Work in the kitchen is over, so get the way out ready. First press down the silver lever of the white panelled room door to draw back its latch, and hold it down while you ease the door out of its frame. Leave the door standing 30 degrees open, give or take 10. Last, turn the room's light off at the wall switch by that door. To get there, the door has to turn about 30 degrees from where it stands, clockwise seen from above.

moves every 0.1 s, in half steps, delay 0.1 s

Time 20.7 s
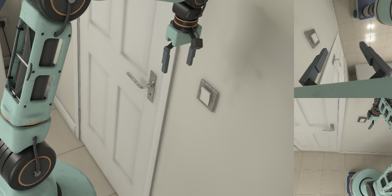C539 R538651473500600500416500445080e465572416

hold
R502510511503500501500
R506526527507498500500
R509552554512496499500
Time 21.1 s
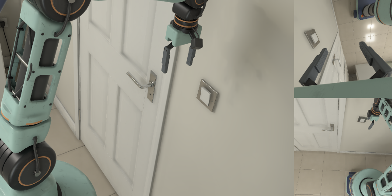C539 R538651473500600500416500445080e465572416

R513576580516494499500
R510594599519492497500
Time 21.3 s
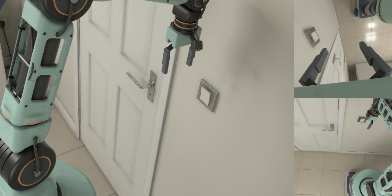C539 R539655478500600504417502445080e468573419

R510604609524492496500
R505606612527492494500
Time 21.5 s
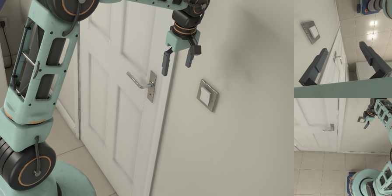C539 R540661483500600507418504443080e470574421

R498608612529492493500
R489608613531494489500
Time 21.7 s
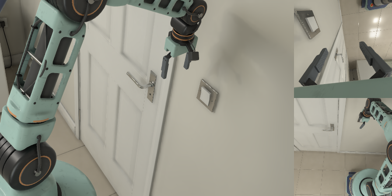C539 R540669492501599514419509442080e473576425

R480606611533494485500
R470604611534496480500
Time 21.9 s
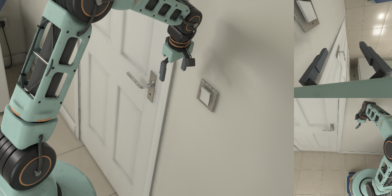C539 R540677501503598521420515441080e476578429

R463600606537496476500
R455596602536498471500
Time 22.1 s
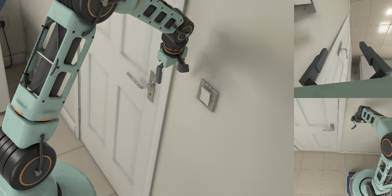C539 R538686509506595530422524442080e478580432

R449590594535500470466
R447582586533502466500
